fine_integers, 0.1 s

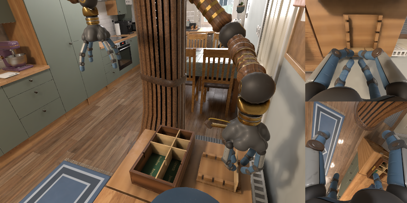R 405 45 350, 0 0 -100, 0 100 0, 195, tips 0 -110 179, 109 0 179, 0 109 179, -109 0 179. L 391 755 93, 0 0 -100, -42 -91 0, 25, tips 0 22 178, 22 0 179, 0 -23 179, -23 0 179. Base. Camera 865 843 580, -62 -62 -48, -67 74 -8
40518,4451,34957,-17,-31403,23,19540,0,-10956,17894,10937,2,17900,0,10936,17900,-10937,2,17900,39145,75545,9290,-30651,6749,46,2521,0,2230,17846,2248,23,17908,12,-2252,17855,-2261,-3,17876,0,0,0

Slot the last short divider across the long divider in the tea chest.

40519,4483,34956,-15,-31413,10,19540,0,-10956,17894,10936,2,17900,0,10935,17900,-10936,2,17900,39205,75581,7952,-30640,6750,36,2523,0,2216,17840,2212,-10,17878,-31,-2264,17819,-2228,15,17847,-10,11,0
